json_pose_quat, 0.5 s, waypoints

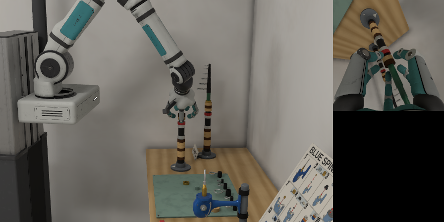R 497 209 234, -5 63 -77, -5 77 64, 48, tips 0 -32 147, 30 -10 147, 18 25 147, -19 26 147, -31 -10 147. Camera 629 -1504 681, -11 96 -25, 99 11 1
{"arm": {"position": [0.497, 0.209, 0.234], "rotation": [0.015, 0.033, -0.941, -0.338], "gripper": 0.048, "thumb": [0.000, -0.032, 0.147], "index": [0.030, -0.010, 0.147], "middle": [0.018, 0.025, 0.147], "ring": [-0.019, 0.026, 0.147], "little": [-0.031, -0.010, 0.147]}}

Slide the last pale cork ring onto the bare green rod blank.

{"arm": {"position": [0.523, 0.117, 0.230], "rotation": [0.007, 0.013, -0.976, -0.215], "gripper": 0.047, "thumb": [0.000, -0.031, 0.147], "middle": [0.019, 0.027, 0.147], "ring": [-0.019, 0.025, 0.147], "little": [-0.030, -0.010, 0.147]}}
